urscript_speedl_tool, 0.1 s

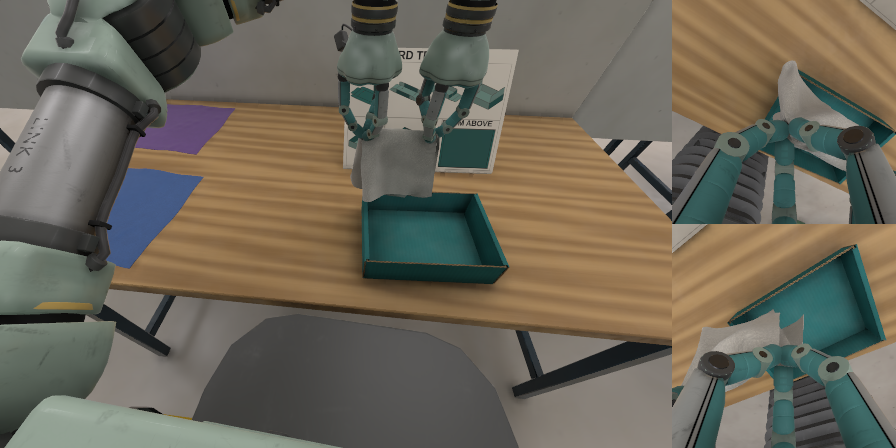R 171 248 429, 0 100 0, 45 0 -89, 1, tips 0 -9 145, 3 0 146, -12 6 145. L 49 248 438, 0 100 0, 55 0 84, 3, tips 0 13 146, 4 -1 147, -9 -5 146. Base. Head 9 49. Camera 1278, 0 75 66, 100 0 0

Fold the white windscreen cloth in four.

speedl(in_tool([0.000, 0.000, 0.000, 0.00, 0.00, 0.00]), a=5) # right
rq_move(236) # right
set_thumb([0.000, 0.000, 0.000]) # right
set_index([0.000, 0.000, 0.000]) # right
set_middle([0.000, 0.000, 0.000]) # right
speedl(in_tool([0.000, 0.000, 0.000, 0.00, 0.00, 0.00]), a=5) # left
rq_move(232) # left
set_thumb([0.000, 0.000, 0.000]) # left
set_index([0.000, 0.000, 0.000]) # left
set_middle([0.000, 0.000, 0.000]) # left
set_base([0.000, -0.209, 0.00])
set_head([0.00, 0.00])
